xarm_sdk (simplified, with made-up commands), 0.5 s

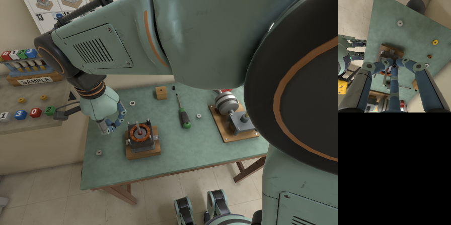R 334 316 162, 0 0 -100, 99 -16 0, 9, tips 0 -12 147, 11 6 147, -11 6 147. Base. Camera 54 195 571, 57 -12 -81, -20 -98 0
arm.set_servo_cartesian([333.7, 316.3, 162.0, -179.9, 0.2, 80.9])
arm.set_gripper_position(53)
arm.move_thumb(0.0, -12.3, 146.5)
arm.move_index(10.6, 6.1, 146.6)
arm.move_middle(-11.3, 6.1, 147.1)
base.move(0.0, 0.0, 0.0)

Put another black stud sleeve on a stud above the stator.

arm.set_servo_cartesian([362.4, 276.8, 155.5, -179.8, 0.2, 74.7])
arm.set_gripper_position(0)
arm.move_thumb(0.0, -10.4, 145.7)
arm.move_index(7.7, 4.9, 145.1)
arm.move_middle(-7.2, 4.4, 144.8)
